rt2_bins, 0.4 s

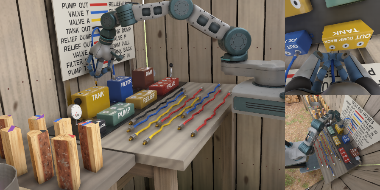R 739 303 176, 45 2 -89, 62 71 33, 6, tips 0 -8 157, 9 0 157, 0 17 156, -17 0 157. Base. Camera -335 1281 445, 62 -74 -26, -78 -63 -7

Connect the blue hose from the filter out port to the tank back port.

0 126 128 125 127 122 128 255 128 128 128 128 128 128 128 128 128 128 128 128 128 128 128
